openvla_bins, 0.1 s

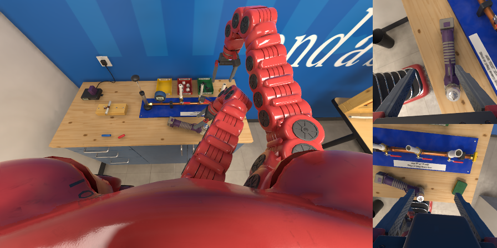R 192 -239 669, 0 49 87, 100 -2 1, 80. L 64 -16 730, -51 40 76, 26 -78 58, 80. Camera 1683, 0 -49 -87

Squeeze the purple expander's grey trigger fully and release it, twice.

128 128 128 128 128 128 255 127 128 124 128 128 128 254
